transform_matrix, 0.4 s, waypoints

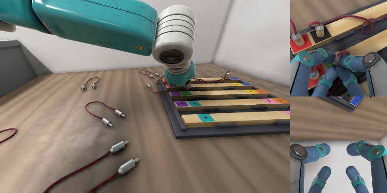R 460 -457 207, 51 -23 -83, 81 -20 55, 35, tips 0 -24 123, 24 0 123, 0 24 123, -24 0 123. L 506 -153 50, 64 -42 -65, 9 -80 60, 4, tips 0 10 120, 15 0 122, 0 -7 118, -3 0 117. Base. Head -3 32. Camera 167 -5 198, 85 -4 -52, -5 -100 0
right matrix: 0.290 0.810 0.509 0.460 0.953 -0.200 -0.226 -0.457 -0.082 0.551 -0.831 0.207; gripper: 0.035; thumb: 0.000 -0.024 0.123; index: 0.024 0.000 0.123; middle: 0.000 0.024 0.123; ring: -0.024 0.000 0.123
left matrix: 0.766 0.089 0.636 0.506 0.438 -0.797 -0.415 -0.153 0.470 0.597 -0.650 0.050; gripper: 0.004; thumb: 0.000 0.010 0.120; index: 0.015 0.000 0.122; middle: 0.000 -0.007 0.118; ring: -0.003 0.000 0.117
base: 0.000 0.000 0.000
head: -0.052 0.550

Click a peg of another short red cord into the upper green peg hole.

right matrix: 0.290 0.810 0.509 0.459 0.953 -0.200 -0.226 -0.457 -0.082 0.551 -0.831 0.208; gripper: 0.034; thumb: 0.000 -0.026 0.124; middle: 0.000 0.025 0.123
left matrix: 0.767 0.091 0.636 0.506 0.437 -0.799 -0.414 -0.153 0.470 0.595 -0.652 0.042; gripper: 0.000; thumb: 0.000 -0.011 0.104; index: -0.020 0.000 0.094; middle: 0.000 0.018 0.097; ring: 0.019 0.000 0.097
base: -0.001 0.000 0.001
head: -0.058 0.554
